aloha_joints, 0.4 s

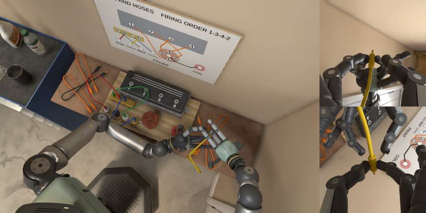R joints 105 57 -88 92 -50 30 56, 653 -171 347, 34 74 -58, -13 65 75, 6, tips 0 -12 144, 23 78 145, 0 12 146, -23 85 143. L joints 56 12 -92 92 61 -15 -116, 642 -139 319, 75 -44 49, -13 63 76, 29, tips 0 24 145, 23 -102 130, 0 -22 147, -23 -103 129. Torso joints 701. Base. Camera 373 -121 1309, 22 20 -96, 67 -74 0
[0.986, 0.204, -1.600, 1.601, 1.063, -0.270, -2.016, 0.23, 0.000, 0.024, 0.145, 0.023, -0.102, 0.130, 0.000, -0.022, 0.147, -0.023, -0.103, 0.129, 1.838, 0.995, -1.535, 1.614, -0.878, 0.525, 0.974, 0.05, 0.000, -0.012, 0.144, 0.023, 0.078, 0.145, 0.000, 0.012, 0.146, -0.023, 0.085, 0.143, 0.701, 0.000, 0.000, 0.000]

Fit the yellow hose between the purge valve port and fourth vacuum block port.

[1.018, 0.203, -1.632, 1.612, 1.036, -0.207, -2.044, 0.23, 0.000, 0.025, 0.145, 0.023, -0.102, 0.129, 0.000, -0.022, 0.147, -0.023, -0.102, 0.129, 1.838, 0.995, -1.535, 1.614, -0.878, 0.526, 0.973, 0.00, 0.000, 0.008, 0.134, 0.023, 0.078, 0.146, 0.000, -0.018, 0.129, -0.023, 0.089, 0.140, 0.701, 0.000, 0.000, 0.000]
